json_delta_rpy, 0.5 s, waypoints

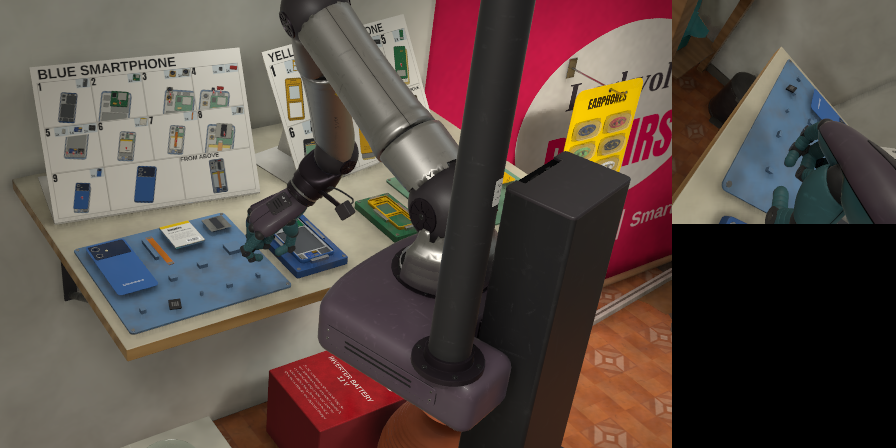R 491 -106 38, 18 -8 -98, 35 94 -1, 13, tips 17 27 106, 17 66 108, 7 44 74, -10 40 66, -22 39 60. Base. Camera -525 971 1042, 53 -66 -53, -75 -66 7

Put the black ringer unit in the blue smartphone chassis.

{"arm": {"position": {"x": 39.3, "y": 165.2, "z": 0.4}, "rotation": {"roll": -6.8, "pitch": -20.5, "yaw": -7.0}, "grip": 0.12, "thumb": {"thumb_x": 0.0, "thumb_y": 0.9, "thumb_z": 0.0}, "index": {"index_x": 0.0, "index_y": -0.9, "index_z": -0.2}, "middle": {"middle_x": -1.0, "middle_y": 0.0, "middle_z": 0.1}, "ring": {"ring_x": 0.0, "ring_y": 0.0, "ring_z": 1.1}, "little": {"little_x": 0.9, "little_y": 0.0, "little_z": 0.1}}}
